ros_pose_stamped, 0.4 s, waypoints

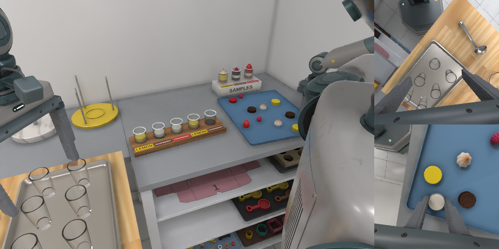R 59 -730 24, 0 0 -100, 72 -69 0, 41. L 551 112 315, 0 0 -100, 0 100 0, 128. Base. Camera 182 308 637, 33 -76 -56, -93 -37 -4
right_pose: {position: {x: 0.0593, y: -0.7302, z: 0.0240}, orientation: {x: 0.919, y: 0.393, z: -0.001, w: 0.000}}
right_gripper: {position: 0.0409}
left_pose: {position: {x: 0.5511, y: 0.1124, z: 0.3148}, orientation: {x: 0.000, y: -1.000, z: 0.000, w: 0.000}}
left_gripper: {position: 0.1280}
base: {forward: 0.0000, left: 0.0000, turn_left: 0.000}

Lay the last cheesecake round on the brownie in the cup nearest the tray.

right_pose: {position: {x: 0.0640, y: -0.7279, z: 0.0709}, orientation: {x: 0.919, y: 0.393, z: -0.001, w: 0.001}}
right_gripper: {position: 0.0395}
left_pose: {position: {x: 0.5512, y: 0.1122, z: 0.3148}, orientation: {x: 0.000, y: -1.000, z: 0.000, w: 0.000}}
